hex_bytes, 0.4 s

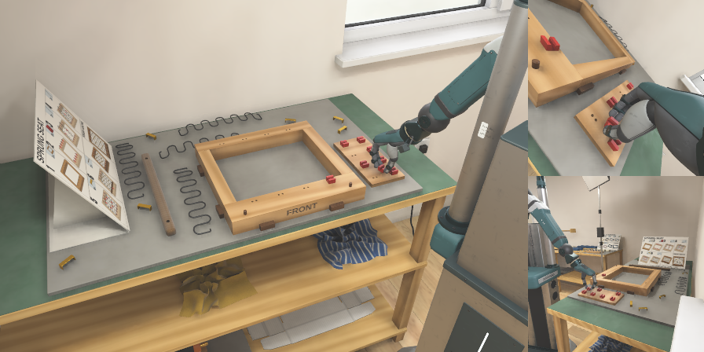R 332 779 1063, -1 100 0, -58 0 81, 18, tips 15 30 125, 21 63 125, 5 63 126. Base. Camera 830, -1 61 79, 100 1 0

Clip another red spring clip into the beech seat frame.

8058047E3800800800FC48038467E48007BE7F18007DC7F6800800800
